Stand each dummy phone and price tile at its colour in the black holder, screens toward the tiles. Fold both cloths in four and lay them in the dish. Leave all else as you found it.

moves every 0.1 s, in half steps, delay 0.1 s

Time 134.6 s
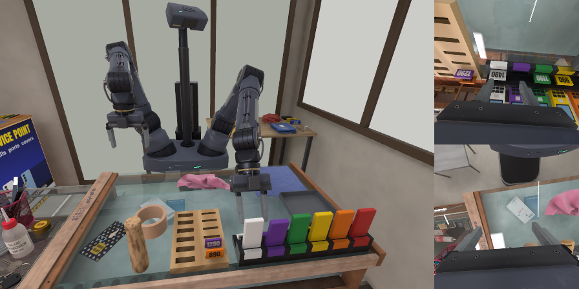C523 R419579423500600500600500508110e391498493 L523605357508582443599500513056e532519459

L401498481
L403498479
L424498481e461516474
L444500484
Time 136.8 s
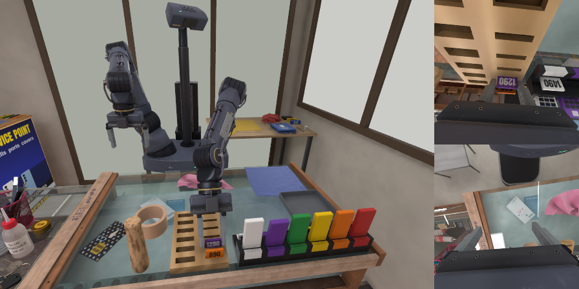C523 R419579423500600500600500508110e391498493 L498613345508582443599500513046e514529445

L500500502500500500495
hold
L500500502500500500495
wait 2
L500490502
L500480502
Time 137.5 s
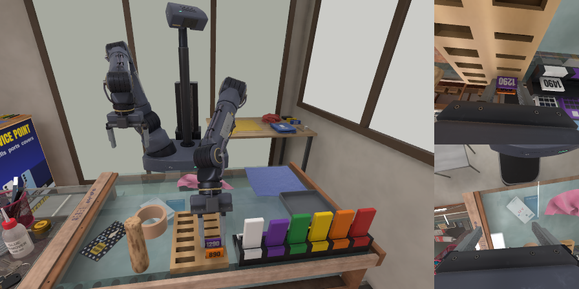C523 R419579423500600500600500508110e391498493 L498614345508582443599500513043e514529445

L500472502
L501472504
L502470514
L506468523
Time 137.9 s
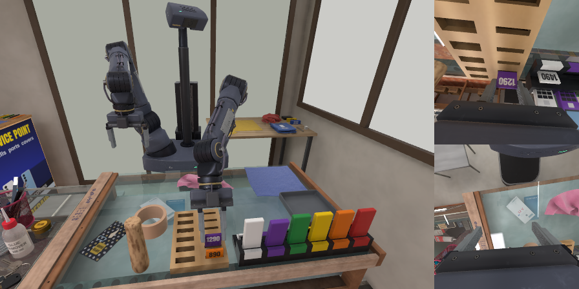C523 R419579423500600500600500508110e391498493 L498609345508582443599500513043e514528446

L524466530
L544468531
L565478525
L578488519
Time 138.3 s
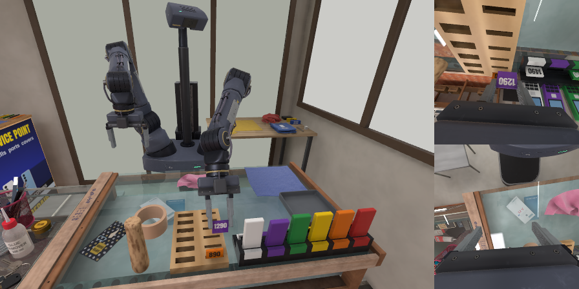C523 R419579423500600500600500508110e391498493 L505602351508582443599500513043e518522452

L586496515
L586498513
L587500511
L581502508
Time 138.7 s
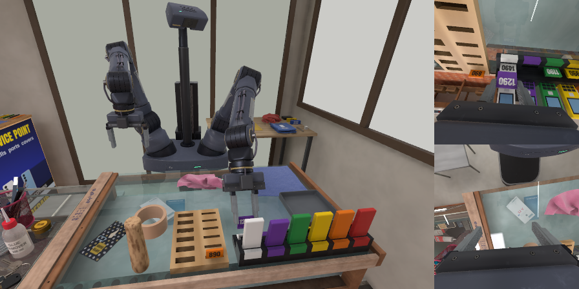C523 R419579423500600500600500508110e391498493 L522601353507582443599500513043e529520456

L567506502
L546508496
L525516493
L511524496
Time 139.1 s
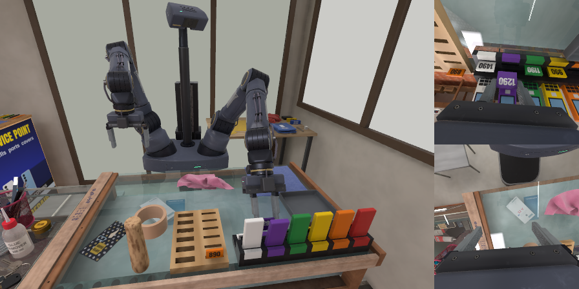C523 R419579423500600500600500508110e391498493 L535603353507582443599500513043e536522457

L504524497
L500518500
L498510500
L498506502
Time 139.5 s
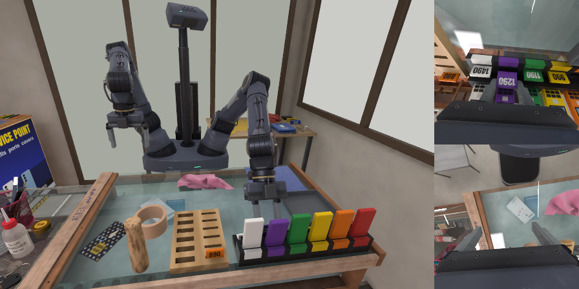C523 R419579423500600500600500508110e391498493 L536608352508582443599500513043e537525455

hold
hold
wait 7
L500500500
L502502500
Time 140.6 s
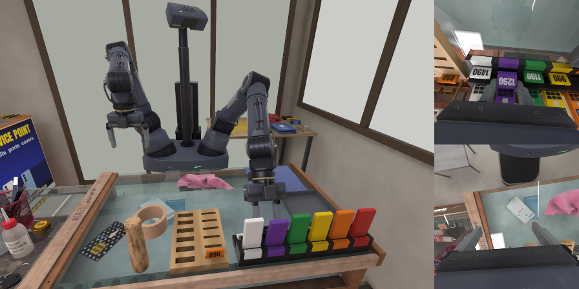C523 R419579423500600500600500508110e391498493 L536609352508582443599500513043e537525455

L500506502
L500508502
L498510502
L500510502
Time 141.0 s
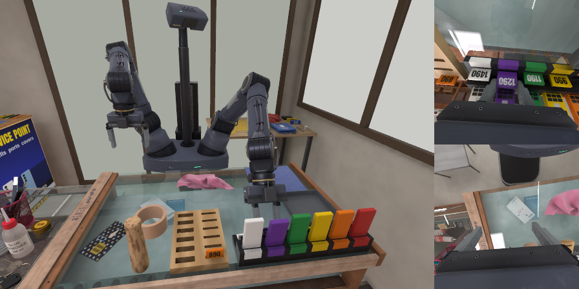C523 R419579423500600500600500508110e391498493 L536611351508582443599500513043e537526454

L498510502
L500510502
L498510502
L498510502
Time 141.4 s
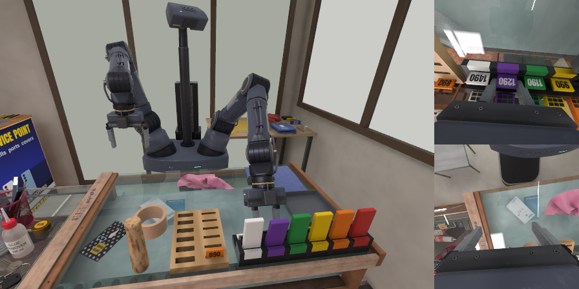C523 R419579423500600500600500508110e391498493 L536613351508582443599500513043e537526453

L498510502
L498498502
hold
hold
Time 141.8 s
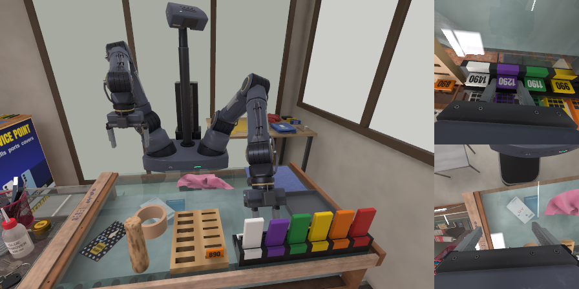C523 R419579423500600500600500508110e391498493 L536614352508582443599500513043e536527453

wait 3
L500498502500500500510
L500498502500500500505
hold
hold
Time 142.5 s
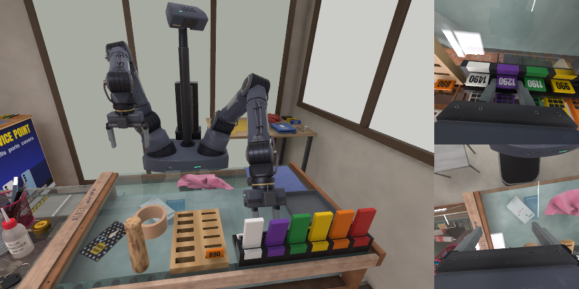C523 R419579423500600500600500508110e391498493 L536614352508582443599500513051e537527453

hold
hold
hold
hold
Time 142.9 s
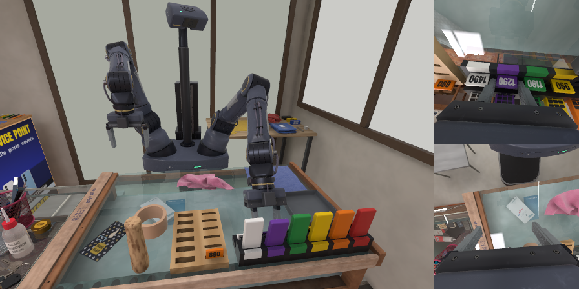C523 R419579423500600500600500508110e391498493 L536614352508582443599500513048e537527453

L498484511
L496470521
L495460527
L497464527
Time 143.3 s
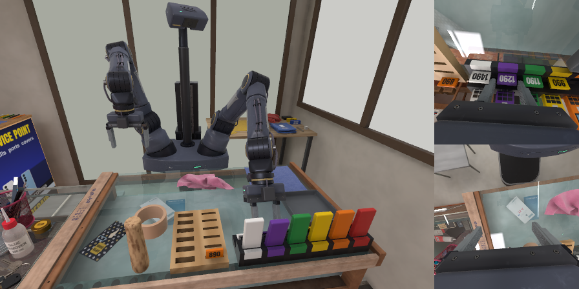C523 R419579423500600500600500508110e391498493 L535609355508582443599500513048e536523457

L499476516
hold
hold
hold
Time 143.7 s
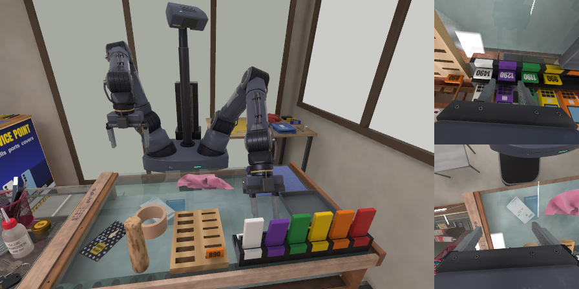C523 R419579423500600500600500508110e391498493 L535606357508582443599500513048e537521459

L480496500500500500508
L459494495
L433494488
L419494480
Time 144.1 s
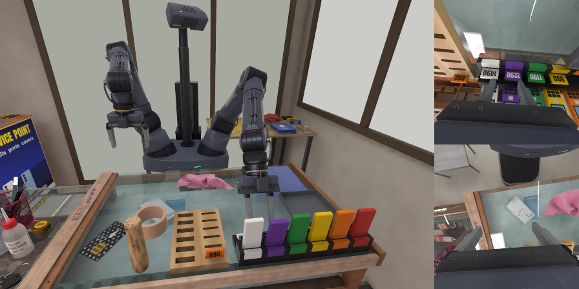C523 R419579423500600500600500508110e391498493 L530606356508582443599500513048e534520458

L410494471
L409496469
L411498465
L416498464
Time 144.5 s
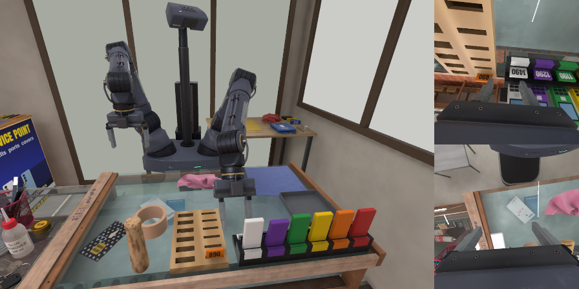C523 R419579423500600500600500508110e391498493 L511605350508582444599500513056e523522453

L435498467
L455500474
L476510478
L495520483
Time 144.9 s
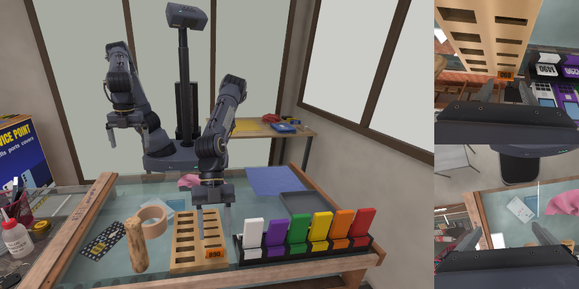C523 R419579423500600500600500508110e391498493 L499605343508582444599500513056e514527447

L505526483
L505526483
L503524483
L501522486
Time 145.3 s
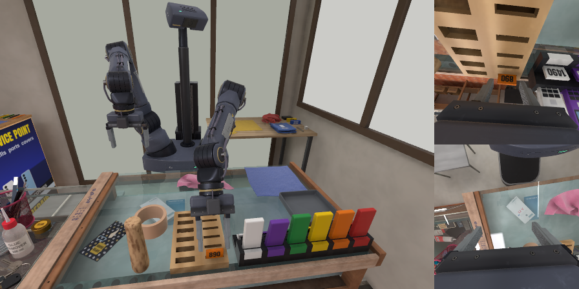C523 R419579423500600500600500508110e391498493 L499611339508582444599500513056e513532443

L503514491
hold
hold
hold
hold
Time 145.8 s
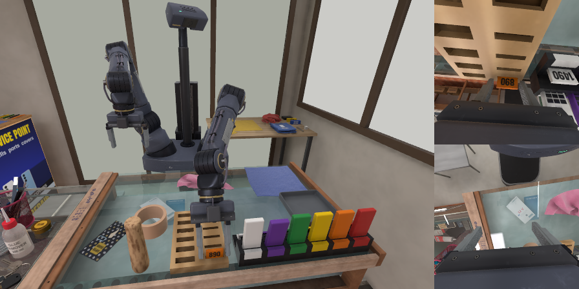C523 R419579423500600500600500508110e391498493 L499614337508582443599500513056e512535441

hold
hold
L502500502
hold
hold
hold
L501498504500500500495
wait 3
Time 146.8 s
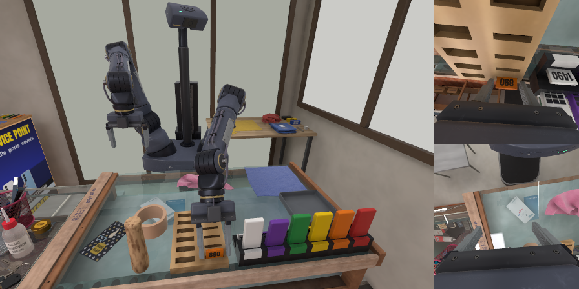C523 R419579423500600500600500508110e391498493 L499614337508582444599500513056e513535441

L500498502498500500495
hold
L500498502500500500495
hold
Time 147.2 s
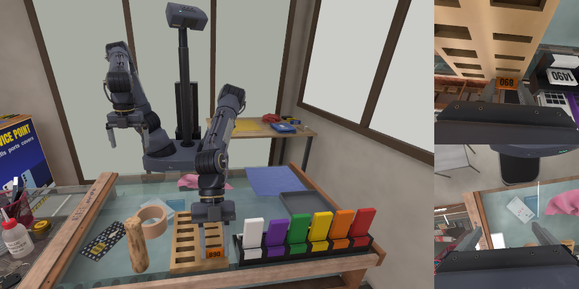C523 R419579423500600500600500508110e391498493 L499614337507582443599500513046e513535441

L500498502500500500495
hold
L500498502500500500495
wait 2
L500488502
L500478502
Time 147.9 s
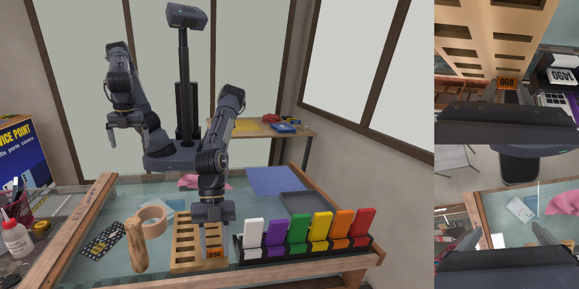C523 R419579423500600500600500508110e391498493 L499614337507582443599500513043e513535441

L498472502
L499474504
L499474516
L502472532
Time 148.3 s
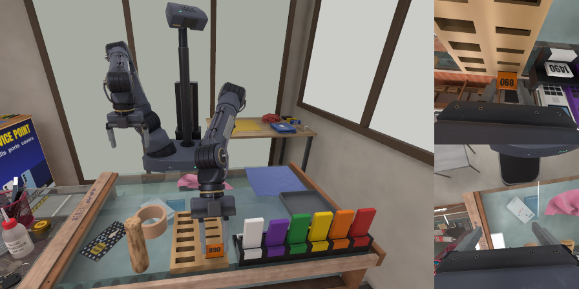C523 R419579423500600500600500508110e391498493 L499609337507582443599500513043e513532443

L513468550
L529468562
L551476558e543458545
L567486547e551472538
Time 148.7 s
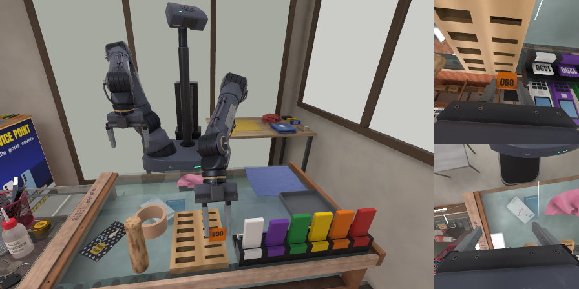C523 R419579423500600500600500508110e391498493 L502603346508582443599500513043e516524449

L581496530
L585498519
L588498515
L588498515
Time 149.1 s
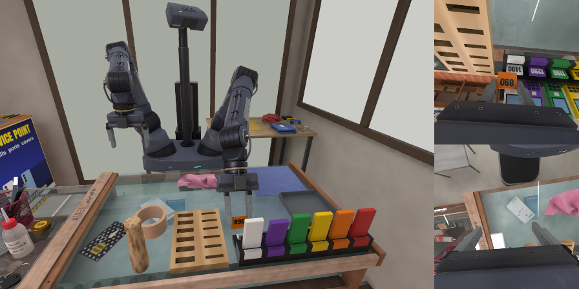C523 R419579423500600500600500508110e391498493 L520602353507582443599500513043e529520457

L588500515
L590498514
L590498514
L588498513
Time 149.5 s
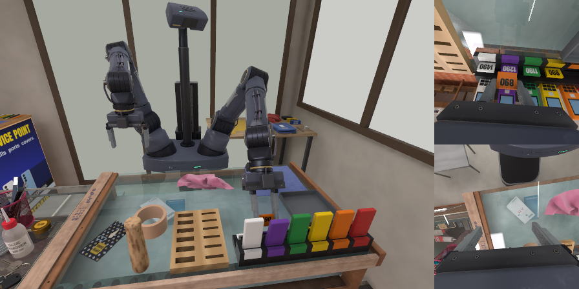C523 R419579423500600500600500508110e391498493 L537602355507582443599500513043e537521460

L588498513
L588498515
L590498516
L588498515
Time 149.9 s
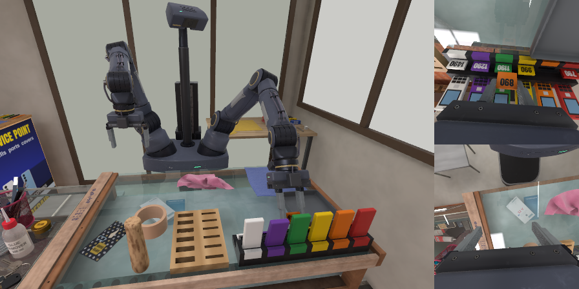C523 R419579423500600500600500508110e391498493 L555602358507582443599500513043e547523463

L585500511
L581502508
L567504502
L548508497
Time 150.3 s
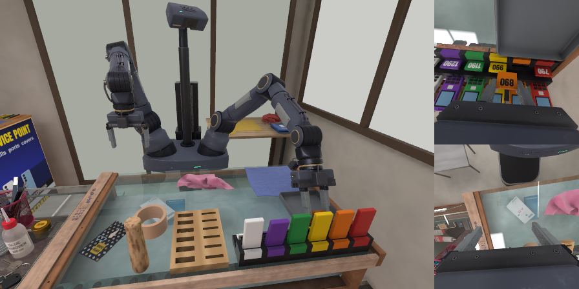C523 R419579423500600500600500508110e391498493 L574602359507582443599500513043e556528466

L526518495
L511524496
L502524498
L500516500
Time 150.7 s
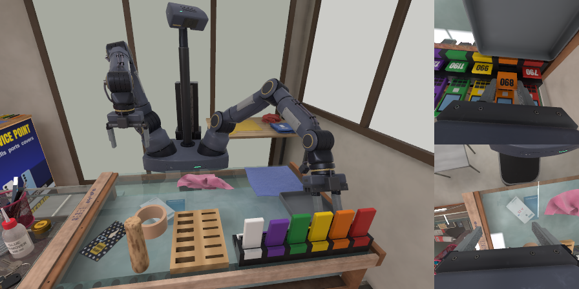C523 R419579423500600500600500508110e391498493 L581606358507582443599500513043e559533464

L498512500
hold
L498500502
hold
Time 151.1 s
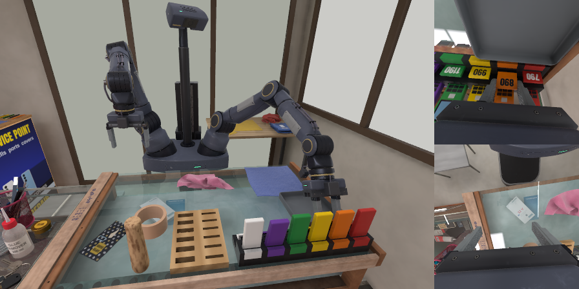C523 R419579423500600500600500508110e391498493 L581609358507582443599500513043e559534463

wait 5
L496498501
hold
hold
hold
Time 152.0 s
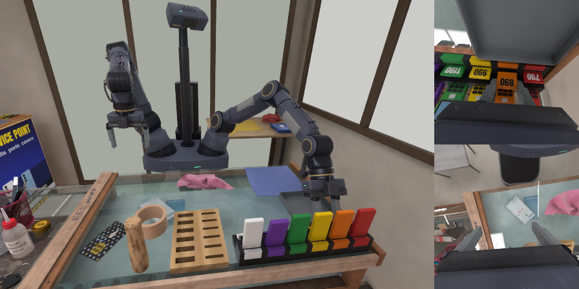C523 R419579423500600500600500508110e391498493 L581609358507582443599500513043e559534463

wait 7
L498500500
L498504500
L498508500
L498510502
L498510502
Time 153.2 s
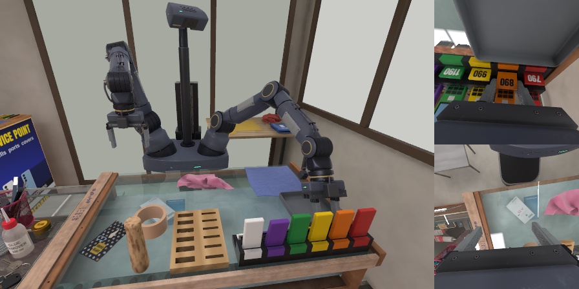C523 R419579423500600500600500508110e391498493 L581611358507582443599500513043e559535462

L498498502
hold
hold
hold
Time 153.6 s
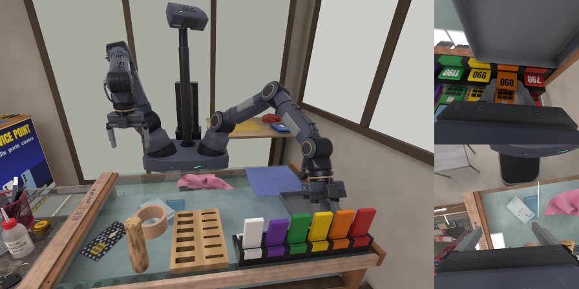C523 R419579423500600500600500508110e391498493 L581611358507582443599500513043e559535462

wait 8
L499496504
hold
hold
L498502502
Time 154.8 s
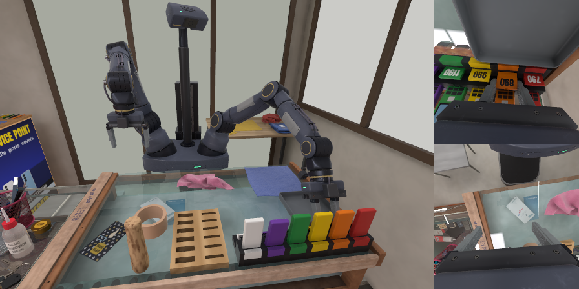C523 R419579423500600500600500508110e391498493 L581611358507582443599500513043e559534463

L498504502
L500508502
L500508502
L498508502
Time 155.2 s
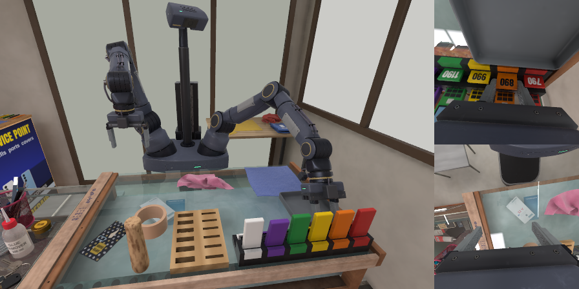C523 R419579423500600500600500508110e391498493 L581612358507582443599500513043e559535462

L498506502
L498506502
L498506502
L498508500
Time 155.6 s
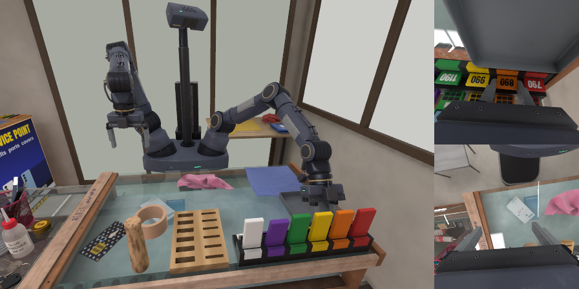C523 R419579423500600500600500508110e391498493 L581614358507582443599500513043e560536462

L498498502
hold
hold
hold
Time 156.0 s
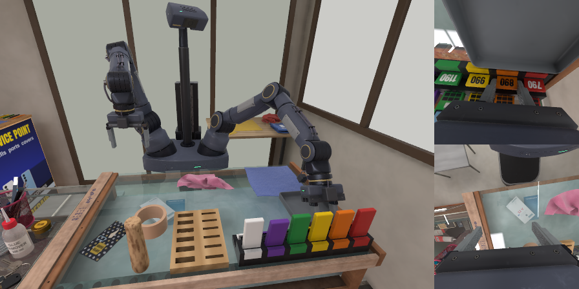C523 R419579423500600500600500508110e391498493 L581614358507582443599500513043e560536462

hold
hold
L498498500500500500510
L498498500500500500505
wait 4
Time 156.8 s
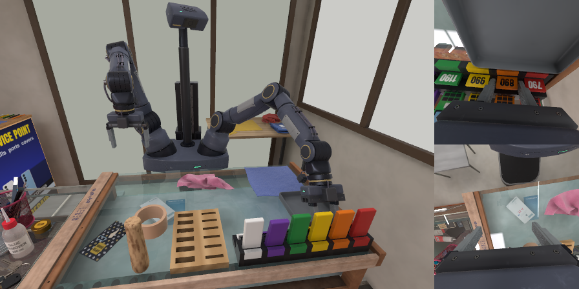C523 R419579423500600500600500508110e391498493 L581614358507582443599500513048e560536462

hold
hold
hold
L498486511
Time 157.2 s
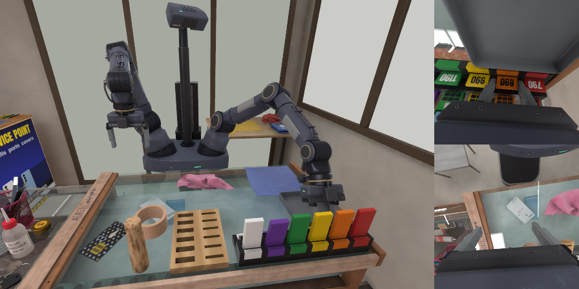C523 R419579423500600500600500508110e391498493 L581614358507582443599500513048e560536462

L495474519
L494466523
L496466523
L496468521
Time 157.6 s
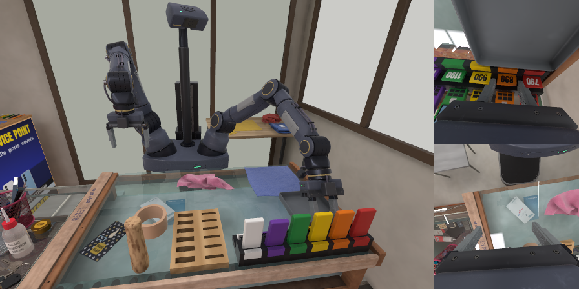C523 R419579423500600500600500508110e391498493 L580610361507582443599500513048e559532465

L496472521
L497480515
hold
hold
